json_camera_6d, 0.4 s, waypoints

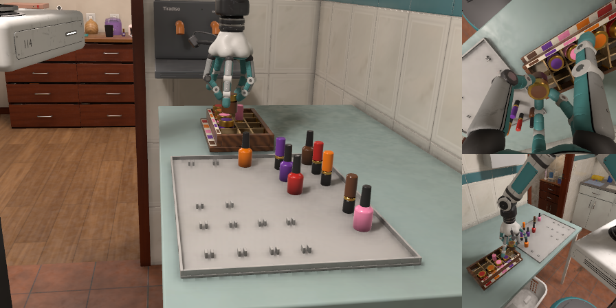R -3 -145 1195, -3 95 33, 97 -5 23, 32, tips 0 -24 146, 95 -31 143, 14 19 146, -14 20 147, -89 -29 145. Base. Camera 394, 3 -94 -33
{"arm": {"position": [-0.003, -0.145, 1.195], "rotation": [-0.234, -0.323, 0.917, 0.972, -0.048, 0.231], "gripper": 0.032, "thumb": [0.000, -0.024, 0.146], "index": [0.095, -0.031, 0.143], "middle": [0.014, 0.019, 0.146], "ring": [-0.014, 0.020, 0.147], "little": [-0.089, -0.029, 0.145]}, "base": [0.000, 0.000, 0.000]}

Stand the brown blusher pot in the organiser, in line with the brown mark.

{"arm": {"position": [-0.003, -0.098, 1.210], "rotation": [-0.225, -0.334, 0.915, 0.973, -0.040, 0.225], "gripper": 0.017, "thumb": [0.000, -0.013, 0.141], "index": [0.099, -0.032, 0.140], "middle": [0.009, 0.012, 0.142], "ring": [-0.009, 0.012, 0.142], "little": [-0.089, -0.029, 0.145]}, "base": [0.000, 0.000, 0.000]}
